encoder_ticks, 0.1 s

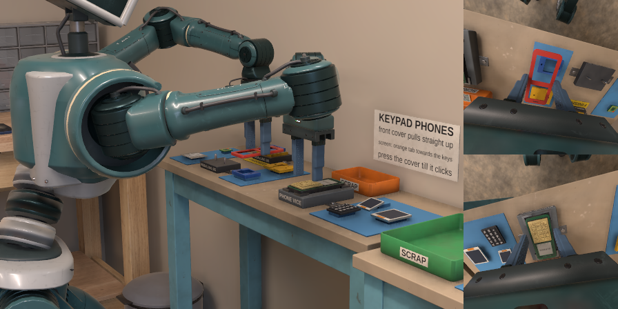R joints 103 33 -96 101 -79 89 -122, 450 -115 60, 0 0 -100, -16 99 0, 51. L joints 116 27 -109 102 111 -79 78, 431 83 75, 0 0 -100, -16 99 0, 49. Torso joints 284. Base. Camera -262 -1448 440, 37 90 -22, 92 -38 -2
3222,2428,954,3193,1150,3061,655,51,3371,2359,810,3213,3317,1145,2939,49,284,0,0,2048

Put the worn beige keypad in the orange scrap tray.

3218,2431,953,3199,1150,3059,658,51,3371,2359,810,3213,3317,1145,2939,41,284,0,0,2048
